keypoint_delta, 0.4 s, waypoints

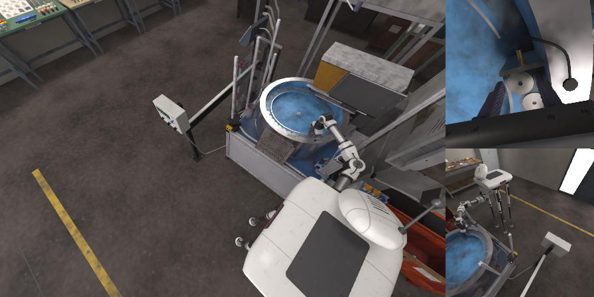R 716 1134 727, 1 100 2, 4 2 -100, 54. Base. Camera 1235, -1 88 47, 100 1 0

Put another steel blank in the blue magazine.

R500501501502501451498499549 B500500500
